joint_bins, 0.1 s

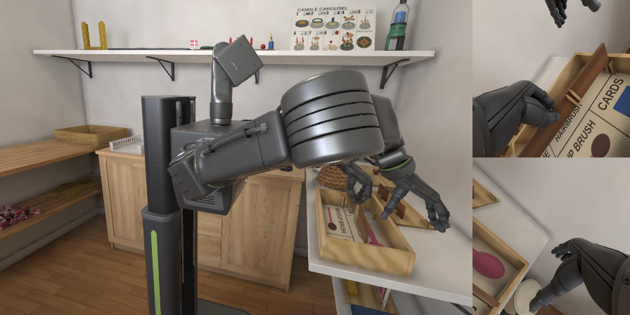R joints 124 35 -114 111 -102 67 -101, 531 -95 164, 0 0 -100, 100 0 0, 81, tips 13 -10 103, 18 89 104, 3 90 105, -11 90 102, -24 88 86. L joints 113 45 -107 128 65 -68 73, 470 97 112, 2 5 -100, -96 29 -1, 0, tips 14 -34 104, 18 -49 105, 4 -45 105, -10 -42 102, -24 -43 92. Torso joints 612. Base. Camera 268 -648 422, -24 93 -27, 97 26 4

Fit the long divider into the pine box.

128 128 128 128 128 128 128 255 128 128 128 128 128 128 128 128 128 128 128 128 128 128 128 127 130 128 129 127 130 129 0 128 128 128 128 128 128 128 128 128 128 128 128 128 128 128 128 128 128 128
